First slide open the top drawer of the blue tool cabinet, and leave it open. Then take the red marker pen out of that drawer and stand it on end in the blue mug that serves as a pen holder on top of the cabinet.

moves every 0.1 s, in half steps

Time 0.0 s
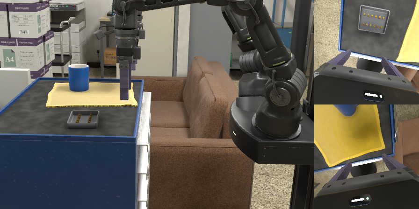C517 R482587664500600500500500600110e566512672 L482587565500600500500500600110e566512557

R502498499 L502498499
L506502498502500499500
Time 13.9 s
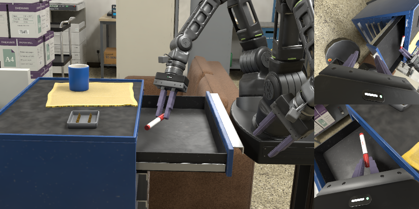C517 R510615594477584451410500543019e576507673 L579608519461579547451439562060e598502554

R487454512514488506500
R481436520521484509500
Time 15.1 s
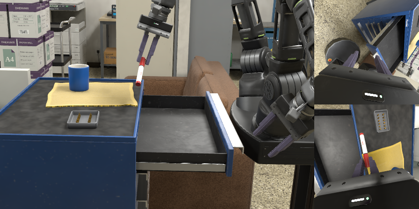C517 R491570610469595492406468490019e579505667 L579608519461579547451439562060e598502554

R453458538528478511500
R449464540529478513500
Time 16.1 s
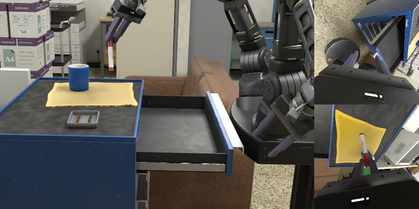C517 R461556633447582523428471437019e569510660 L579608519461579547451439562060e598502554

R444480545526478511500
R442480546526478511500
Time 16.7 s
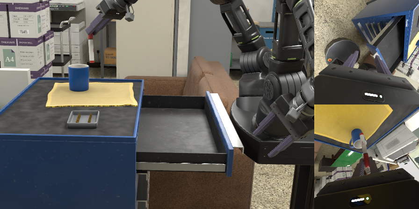C517 R441552648432566531449487415019e564512661 L579608519461579547451439562060e598502554

R440504544524480512500
R445506541522482510500
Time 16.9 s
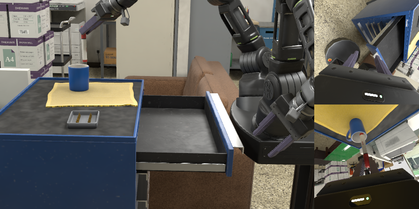C517 R434553653427560532456494410019e562513662 L579608519461579547451439562060e598502554

R461504530515486508500
R476502519510492505500
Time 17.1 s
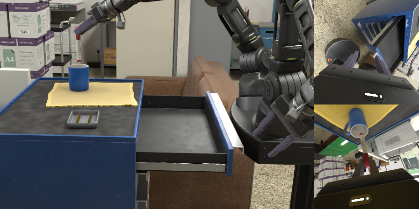C517 R428553656423556531462499408019e561514663 L579608519461579547451439562060e598502554

hold
R499498504
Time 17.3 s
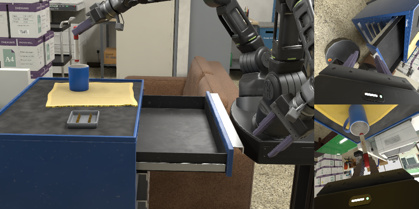C517 R427554657422555531463500407019e560515663 L579608519461579547451439562060e598502554

hold
hold
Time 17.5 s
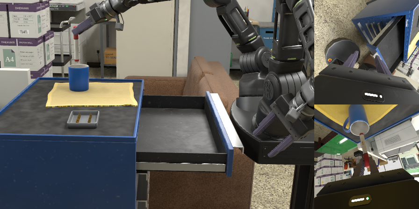C517 R427554657422555531463500407019e560515663 L579608519461579547451439562060e598502554

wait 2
R504498501
R505496503
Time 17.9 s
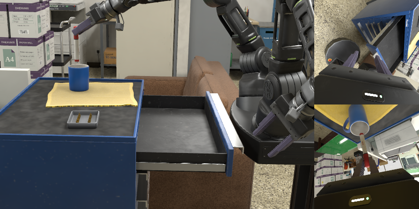C517 R427554657422555531463500407019e560515663 L579608519461579547451439562060e598502554

R505496503
hold
hold
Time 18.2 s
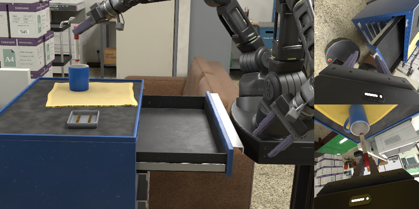C517 R427553657422555531463500407019e561515663 L579608519461579547451439562060e598502554

R502508501
R502520501
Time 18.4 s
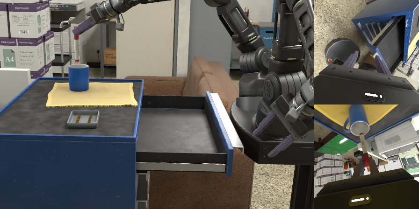C517 R427554657422555531463500407019e561515663 L579608519461579547451439562060e598502554

R502538501
R502556501e501500489
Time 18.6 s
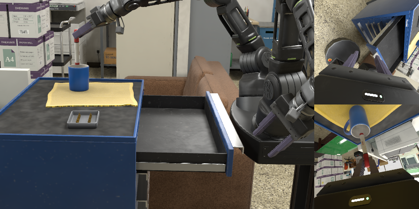C517 R427557657422555531463500407019e560515663 L579608519461579547451439562060e598502554

R503572503500498500500
R502578501
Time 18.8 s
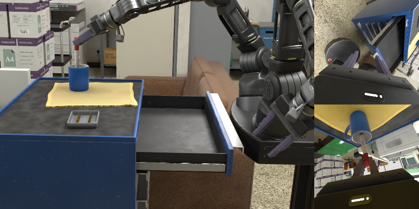C517 R427566657422554531463500407019e560515661 L579608519461579547451439562060e598502554

R503570503
R502554501
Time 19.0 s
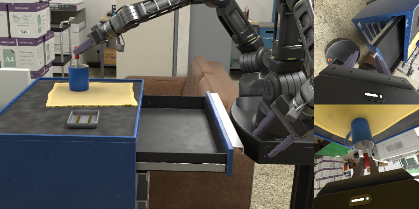C517 R427574657422554531463500407019e559516660 L579608519461579547451439562060e598502554

R502536501
R504522501
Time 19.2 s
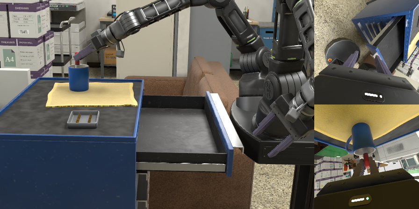C517 R427579657422555531463500407019e558516659 L579608519461579547451439562060e598502554

R502510501
R502502501
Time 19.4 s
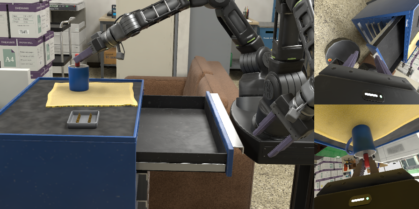C517 R427580657422555531463500407019e558517659 L579608519461579547451439562060e598502554

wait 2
R502498501500500500525
hold
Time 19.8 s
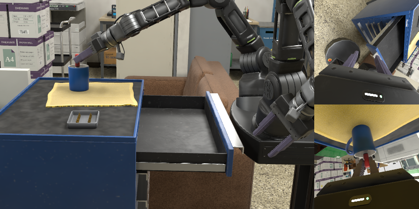C517 R427580657422555531463500407019e558517659 L579608519461579547451439562060e598502554

hold
hold
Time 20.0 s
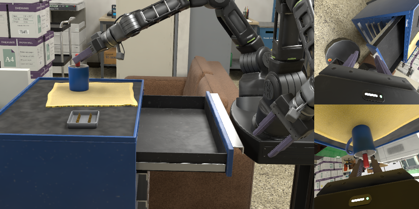C517 R427580657422555531463500407035e558517659 L579608519461579547451439562060e598502554

hold
hold
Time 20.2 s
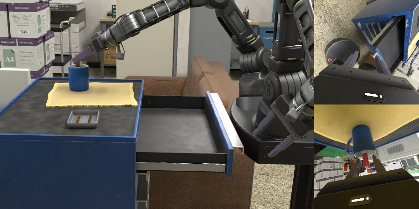C517 R427580657422555531463500407044e558517659 L579608519461579547451439562060e598502554

R506494500
R512488499
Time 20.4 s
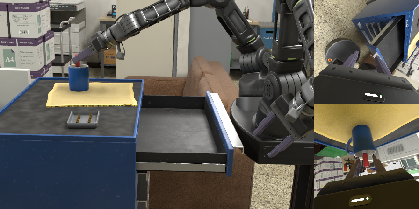C517 R428580657422555531463500407044e558516659 L579608519461579547451439562060e598502554

R523476493
R537462490
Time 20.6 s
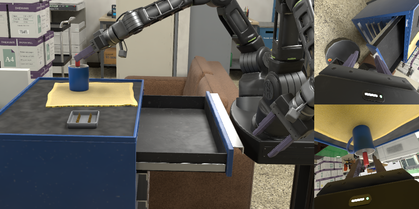C517 R431577656422555531464500407044e560515659 L579608519461579547451439562060e598502554

R552456491
R568456499
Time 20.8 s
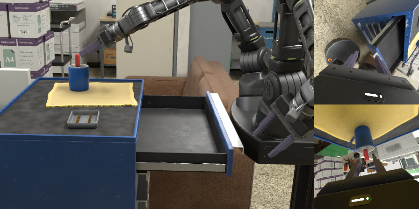C517 R437572655422554531464500407044e565512661 L579608519461579548451439562060e598502554

R579460513
R583466522
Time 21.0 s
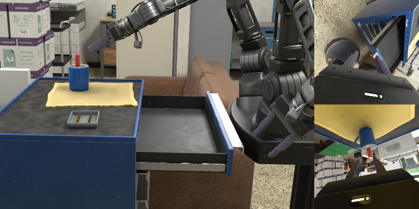C517 R446568656422554530464500407044e572508666 L579608519461579548451439562060e598502554

R579472523
R571476521
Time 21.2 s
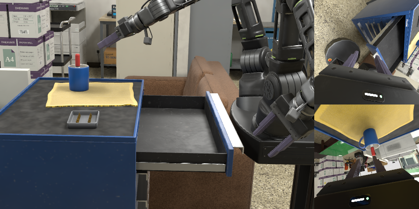C517 R454565658422554530464500407044e580506671 L579608519461579548451439562060e598502554

R555482518
R536488510
